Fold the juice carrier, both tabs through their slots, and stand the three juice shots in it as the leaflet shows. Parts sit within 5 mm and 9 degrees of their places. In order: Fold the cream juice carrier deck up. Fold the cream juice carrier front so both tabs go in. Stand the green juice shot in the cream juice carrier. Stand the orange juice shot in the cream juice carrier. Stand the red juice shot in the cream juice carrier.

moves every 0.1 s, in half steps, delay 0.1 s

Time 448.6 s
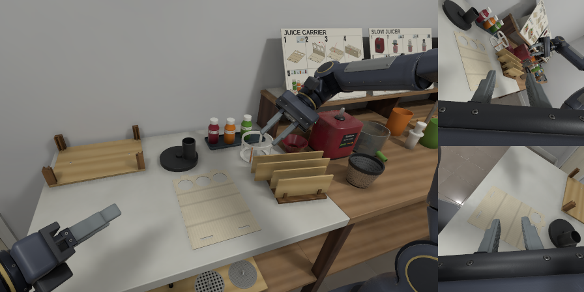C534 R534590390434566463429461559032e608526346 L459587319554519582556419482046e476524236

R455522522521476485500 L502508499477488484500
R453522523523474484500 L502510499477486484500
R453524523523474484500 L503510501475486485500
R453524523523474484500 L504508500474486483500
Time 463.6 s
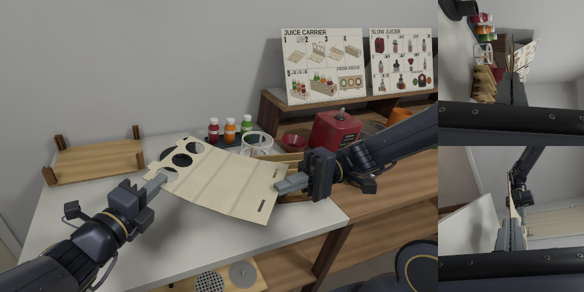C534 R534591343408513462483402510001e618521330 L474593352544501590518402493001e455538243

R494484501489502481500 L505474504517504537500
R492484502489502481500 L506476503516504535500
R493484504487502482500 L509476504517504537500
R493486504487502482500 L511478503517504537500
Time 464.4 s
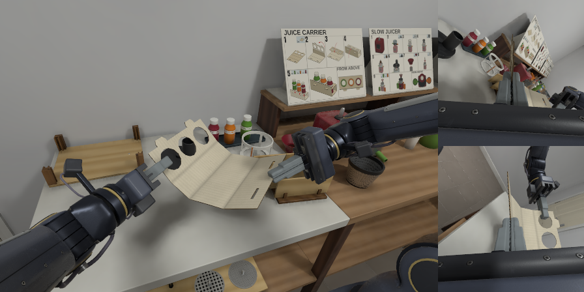C534 R530585345413531461457415528001e622519321 L477583354548505588564429469001e462532242

R492486507486500480500 L513482502517506537500
R491488505486500480500 L513484499517506534500
R491488505487500482500 L515484498518506536500
R491488505487500482500 L515486498518506536500
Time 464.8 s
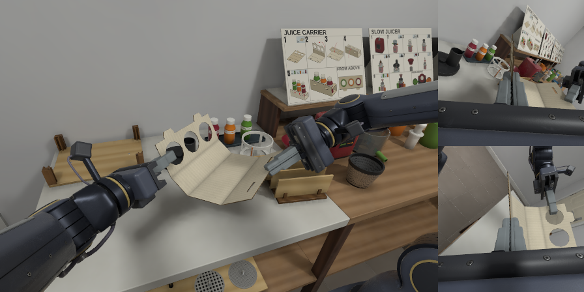C534 R528582347419540458444426538001e622519322 L480579354550507586579456458001e466529242

R491486508486500480500 L515488498518506536500
R491488508486500480500 L513490499518506536500e503498494
R491488508486500480500 L515490498518506536500
R490488506487500482500 L514492496518506536500
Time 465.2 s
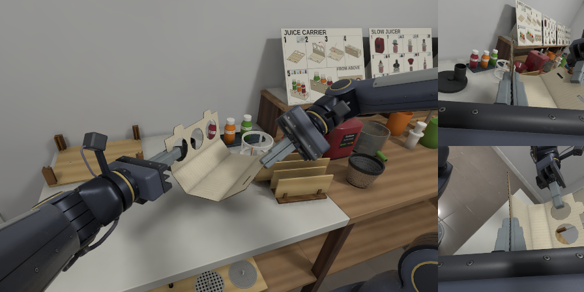C534 R526580349424546455436437544001e620519324 L482577354551508585585481451001e467529241

R491490508487500482500 L515492498518508536500
R489490509487500482500 L515494498518508536500
R489490509484500481500 L514496496518506536500
R489490509484500481500 L516496495518508536500
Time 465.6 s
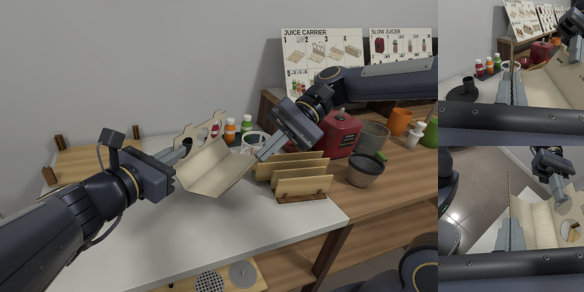C534 R523578351430551450429451550001e616520328 L485576354553510584584510446001e469528241

R489492509486500480500 L515498498520508535500
R489492509487500482500 L512500497520508535500
R489492509485500483500 L512500497520508535500
R489494509485500483500 L512500497520508535500
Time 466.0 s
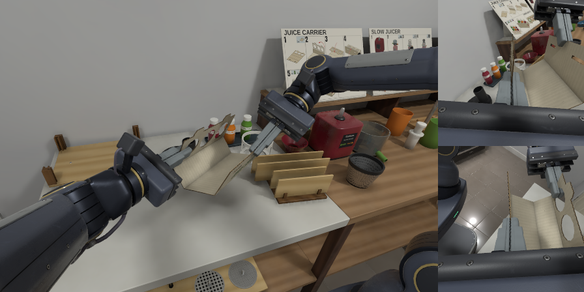C534 R521576354437555445423467555001e611520334 L487576354555512583574538445001e470527240

R488494512485498483500 L512502497519508533500
R488494512484498481500 L510504497520508535500
R487494510484500481500 L510506497520508535500
R487494510485500483500 L508506498520510535500
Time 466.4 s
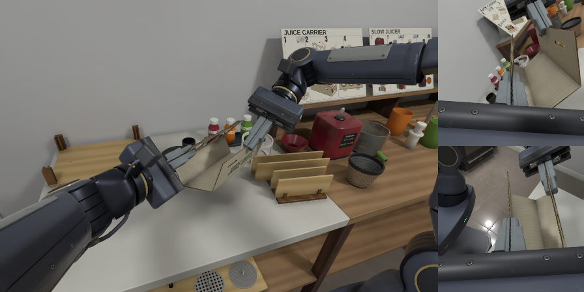C534 R518575356445556438420484557001e605522339 L490577354556514582559563449001e470527240

R489496509485500483500 L508506498519510533500
R488496512484498481500 L506506499520508535500
R488496512485498483500 L506508499522508534500
R490498511486500485500 L504510500520508530500e481512499
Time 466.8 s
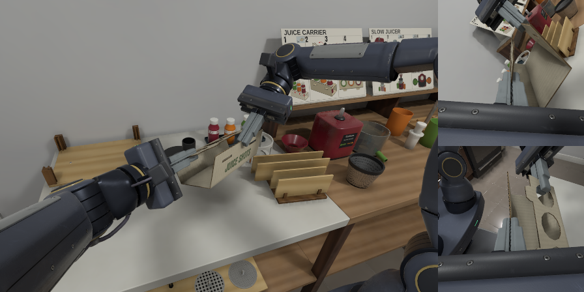C534 R515574360454555431419504558001e596525347 L491578353558516580534585459001e468528241

R495498503492500491500 L502506499511506519500
hold
hold
hold
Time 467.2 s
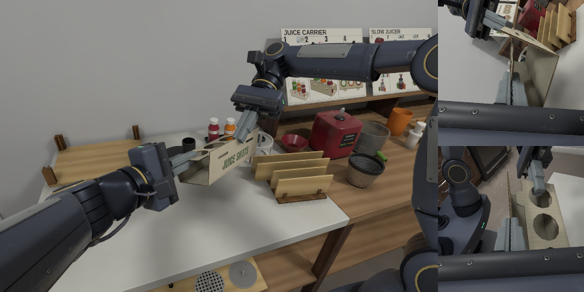C534 R513573361456555428419511558001e594526348 L491580354559516579523591464001e466529241

R502500499 L507496496504502507500
R503502498501500502500 L512494493510502513500
R505504497 L514494492511502515500
R503504498 L510494494511502515500
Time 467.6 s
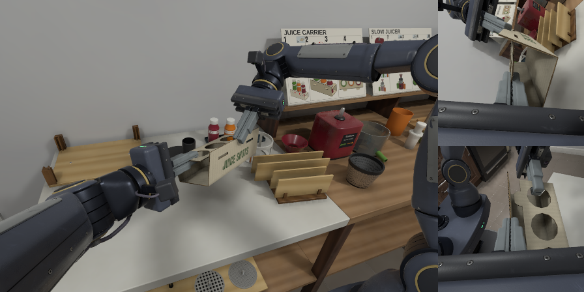C534 R514574361456554429419510558001e594526348 L492579353559516579519593467001e468529240

R499504498498498497500 L509496495511504515500
R499506498 L509496495511504515500
R502504496500500500500 L512496493511504515500
R506504494503502505500 L516494491511504515500
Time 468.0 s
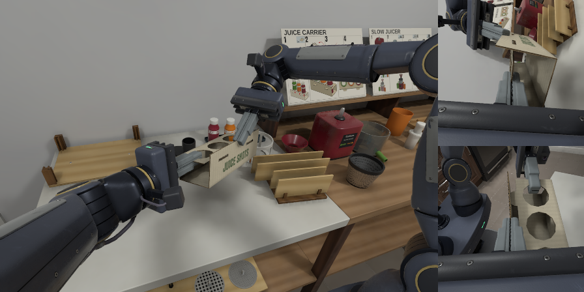C534 R514575361457554428419512557001e593527349 L493578352558516580508596474001e469528239

R506502494504500507500 L514496492509502511500
R505502497505500504500 L512498493508502509500
R502502499501500502500 L510498494505502509500
R498502501498500497500 L510496494503502505500
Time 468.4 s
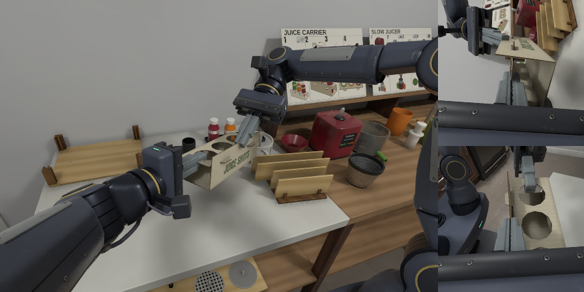C534 R515576360455555430419507558001e595526347 L496578351558516580500598481001e472526238

R498500501498500497500
hold
hold
L502498499500500500500
hold
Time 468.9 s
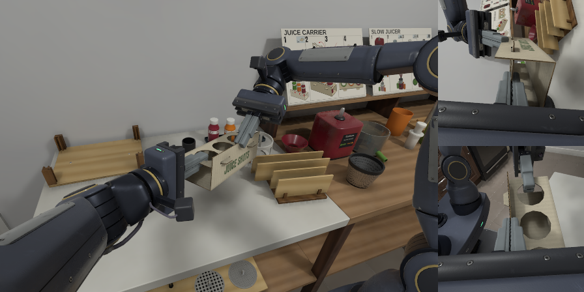C534 R514576360456554429418509557001e595526348 L496578350557516580497598482001e473525238

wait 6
L502498499500500500521
hold
hold
hold
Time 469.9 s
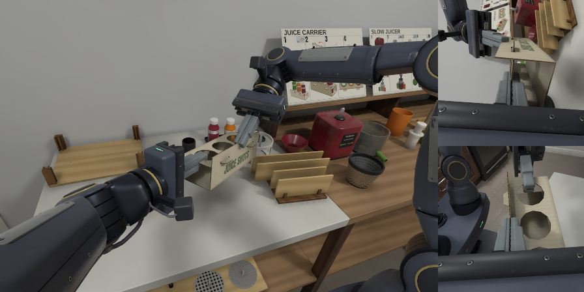C534 R514576360456554429418509557001e594526348 L496578350557516580498598482001e473526238

hold
L501500497
L498498492
L486494471501502502500
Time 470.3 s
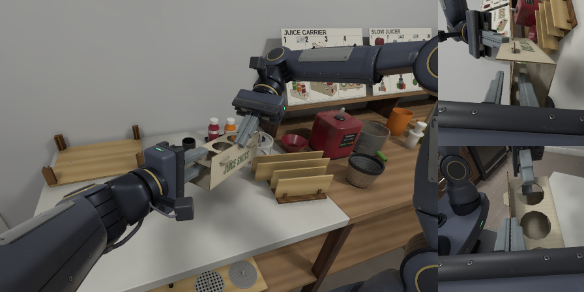C534 R514576360456555429419509558001e595526348 L496578350557516580498598482022e474525238

L475490454499502498500
L469490451491494489500
R500500500500502500500 L468492461484488481540
R496506509502510499500 L476496479480486477540
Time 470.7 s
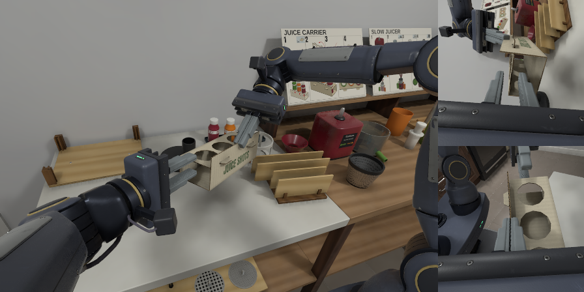C534 R514576360455555429419509558001e595526348 L489576341555517581505597476022e486520236

R491512519506518499500 L485500495477484476540
R484518528508528498500 L490502503476484475540
R482522533508534498500 L494502506476484475538
R481526534510534497500 L497502506476484475500
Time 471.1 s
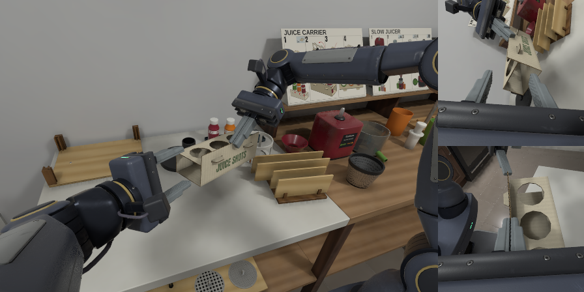C534 R511579365446558439429508570001e596526347 L487576341550522584524590463064e490519236

R481532534510536497500 L498504508476484475500
R482538533510536497500 L498508508477482476500
R484546532510536497500 L495508507477482476500
R485562530510534497500 L497510506477484476500
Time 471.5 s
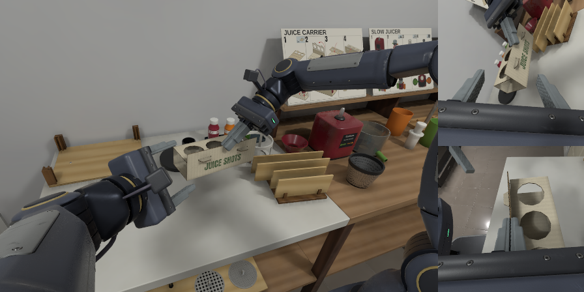C534 R507587373434563459450504587001e597524344 L486578343544528585545575452080e493518236

R485578522508532498500 L498510508477484476500
R490592511508526498500 L498512508476484475500
R496600500506520499500 L497514506476484475500
R495602496504518500500 L497516506476484475500
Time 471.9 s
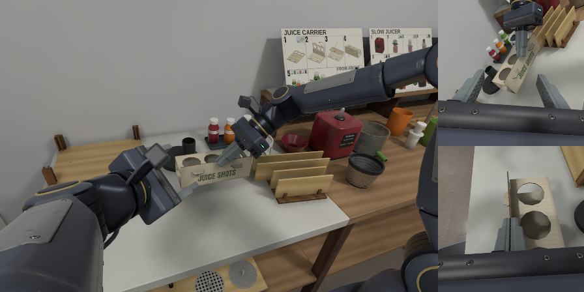C534 R504605377428566478470500595001e596525345 L485580345540536584563556446080e493518236

R497596495503514498500 L499516505477484476500
R500580496503510498500 L499516505477482476500
R500562496502506499500 L499516505474482476500
R501542497 L499516505476484475500
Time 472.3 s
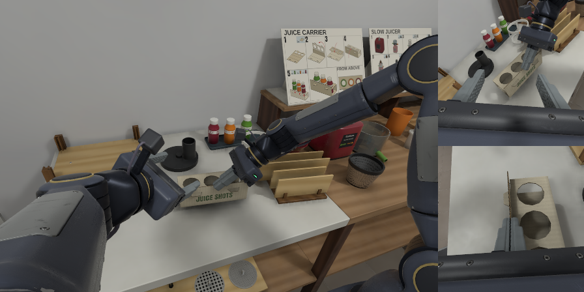C534 R503625376427567486479498598001e592529352 L484584347536544582578533447080e490519236

R502526499 L499518505477484476500
R501514497 L499518505478484478500
L499514505481486479500
L499512503484488484500
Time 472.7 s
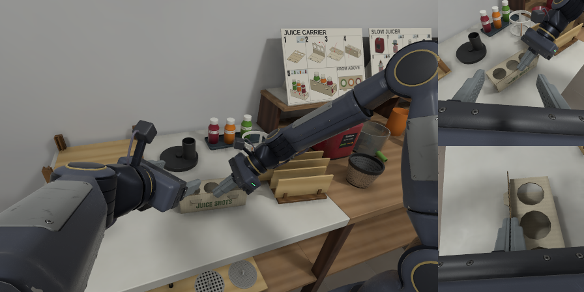C534 R503630376428567486480498598001e591532357 L483588348535552578588510453080e485521236

L500508500488492488500
L502502499494496494500
hold
hold
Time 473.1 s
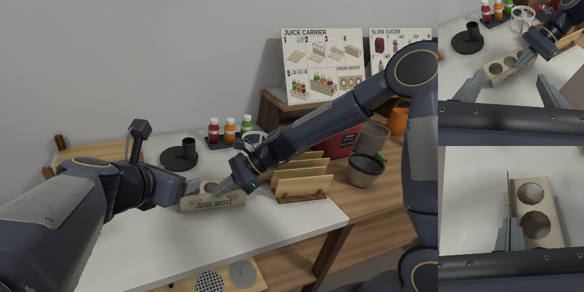C534 R503630376427567486479498598001e591532356 L483590349536555576591500458080e481522237

R502498499500500500521
hold
hold
hold
hold
